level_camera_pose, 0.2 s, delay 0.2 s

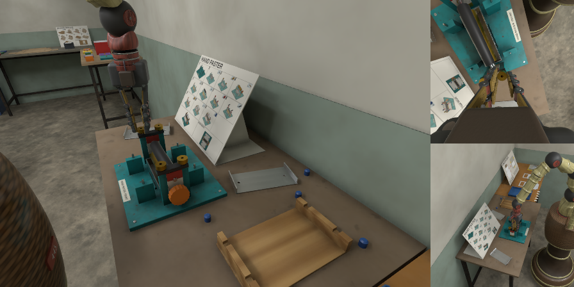R -228 290 645, 0 100 1, -99 0 -12, 23. Base. Camera 433, -2 49 87, 100 3 0
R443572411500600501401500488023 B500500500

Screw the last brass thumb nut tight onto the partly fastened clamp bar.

R443573411500600501404500527038
